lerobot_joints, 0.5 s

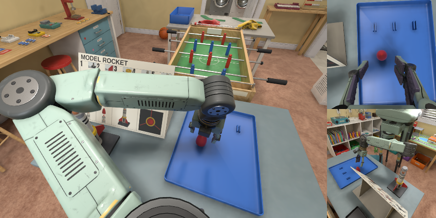R joints -56 107 74 142 85 80 -70, 566 -120 106, 31 -11 -95, -33 -94 0, 67. Torso joints 557. Base. Head 3 45. Camera 237 5 549, 70 4 -71, 6 -100 0
{"j1.pos": -56.1, "j2.pos": 106.5, "j3.pos": 73.8, "j4.pos": 142.3, "j5.pos": 85.2, "j6.pos": 79.8, "j7.pos": -70.5, "grip.pos": 56, "t1.pos": 556.9, "forward.pos": 0.0, "left.pos": 0.0, "turn_left.pos": 0.0, "pan.pos": 3.3, "tilt.pos": 45.1}

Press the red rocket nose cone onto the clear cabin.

{"j1.pos": -53.2, "j2.pos": 103.8, "j3.pos": 84.7, "j4.pos": 142.0, "j5.pos": 96.0, "j6.pos": 75.6, "j7.pos": -72.7, "grip.pos": 50, "t1.pos": 557.0, "forward.pos": 0.0, "left.pos": 0.0, "turn_left.pos": 0.0, "pan.pos": 3.2, "tilt.pos": 45.0}
